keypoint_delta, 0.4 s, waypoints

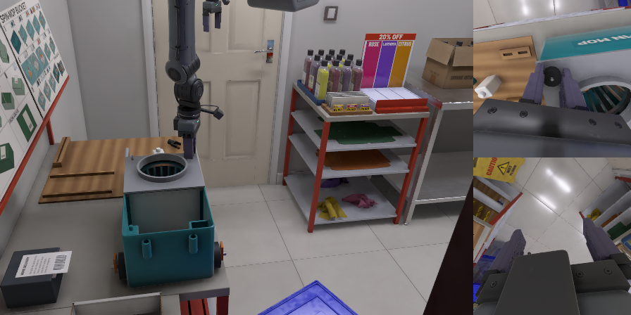R -104 407 2065, 0 100 0, 48 0 88, 94. L -123 607 1138, 0 100 0, -12 0 -99, 27. Base. Camera 795, 2 48 88, 100 -4 0

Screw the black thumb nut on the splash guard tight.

R500500500 L499500500505500510496500487 B500500500
